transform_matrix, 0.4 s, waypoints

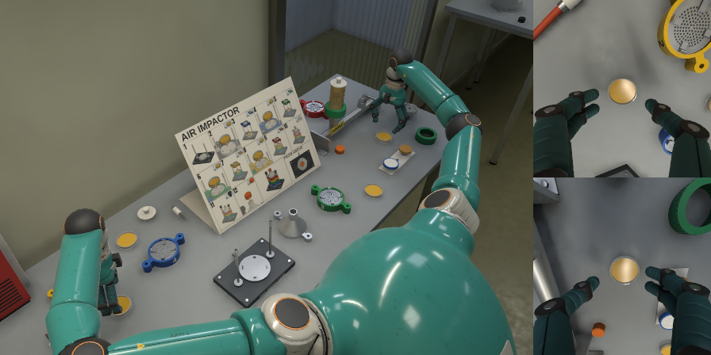R 531 -575 60, 0 1 -100, -98 -18 0, 63, tips 0 -41 145, 12 40 146, -12 40 146. L 465 429 63, 0 -1 -100, 91 -43 1, 64, tips 0 41 146, 12 -40 147, -12 -40 147. Base. Camera -206 503 957, 58 -45 -68, -61 -79 0
right matrix: 0.180 -0.984 0.003 0.531 -0.984 -0.180 0.008 -0.575 -0.007 -0.004 -1.000 0.060; gripper: 0.063; thumb: 0.000 -0.041 0.145; index: 0.012 0.040 0.146; middle: -0.012 0.040 0.146
left matrix: 0.425 0.905 0.003 0.465 0.905 -0.425 -0.010 0.429 -0.008 0.007 -1.000 0.063; gripper: 0.064; thumb: 0.000 0.041 0.146; index: 0.012 -0.040 0.147; middle: -0.012 -0.040 0.147
base: 0.000 0.000 0.000

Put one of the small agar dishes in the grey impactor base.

right matrix: 0.178 -0.984 0.003 0.531 -0.984 -0.178 0.007 -0.576 -0.006 -0.005 -1.000 0.060; gripper: 0.064
left matrix: 0.420 0.907 0.007 0.465 0.907 -0.420 -0.006 0.426 -0.002 0.008 -1.000 0.030; index: 0.012 -0.040 0.146; middle: -0.012 -0.040 0.146
